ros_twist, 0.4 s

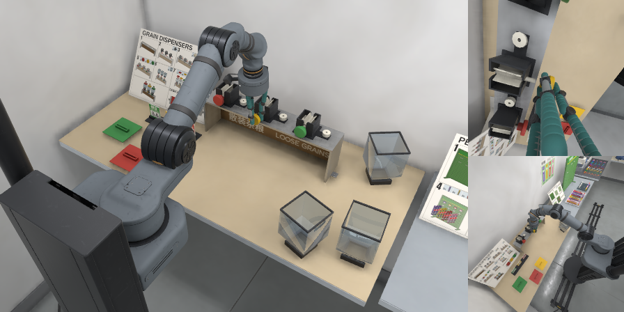R 718 69 199, 11 -1 -99, -49 -87 -5, 25. Base. Camera -334 -531 1164, 60 40 -69, 54 -84 -1

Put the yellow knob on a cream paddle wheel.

twist: {linear: {x: 0.013, y: 0.004, z: 0.000}, angular: {x: 0.00, y: 0.03, z: 0.00}}
gripper: {position: 0.000}
cmd_vel: {linear: {x: 0.000, y: 0.000}, angular: {z: 0.000}}
